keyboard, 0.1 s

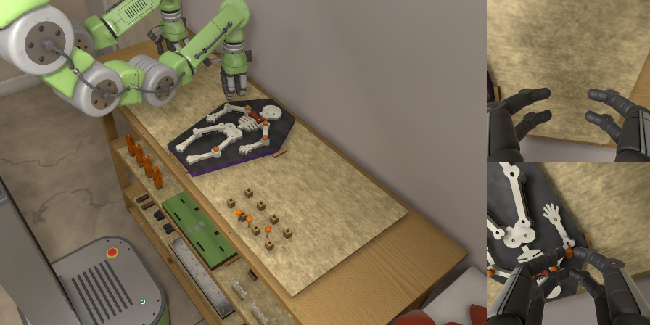R -17 801 1059, 0 100 -1, -30 1 95, 9, tips 19 -11 146, 18 14 146, -18 6 145, -18 -5 145. L -203 791 1209, 1 100 0, -70 0 71, 50, tips 18 33 132, 18 -33 132, -18 -33 132, -18 33 132. Base. Camera 893, 1 72 69, 100 -2 0

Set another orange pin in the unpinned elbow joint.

R> d1 s2 x9 L> d1 s2
